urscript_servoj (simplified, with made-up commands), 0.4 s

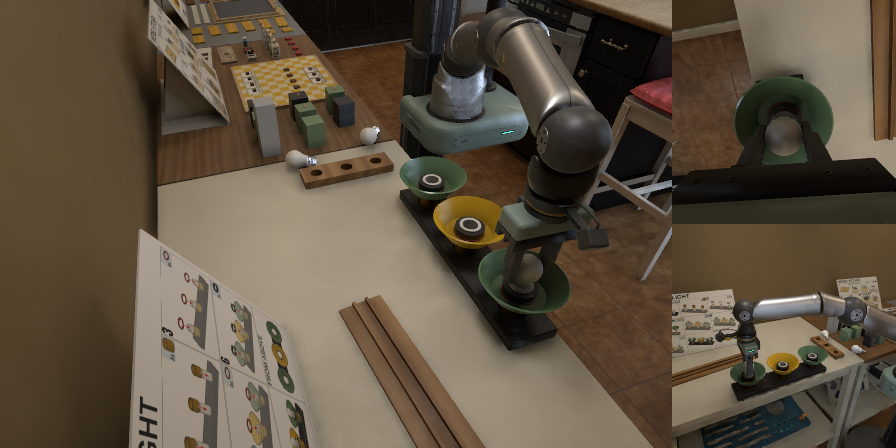R joints 23 61 6 35 -5 85 164, 702 -263 930, -1 0 -100, -6 -100 0, 43. Torso joints 453. Base. Camera 1055 -657 1424, -73 21 -65, 30 95 -3
servoj([0.4084, 1.0705, 0.1010, 0.6045, -0.0875, 1.4751, 2.8545])
rq_move(155)
set_torso([0.453])
set_base([0.000, 0.000, 0.0000])

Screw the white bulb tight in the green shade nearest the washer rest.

rq_move(129)
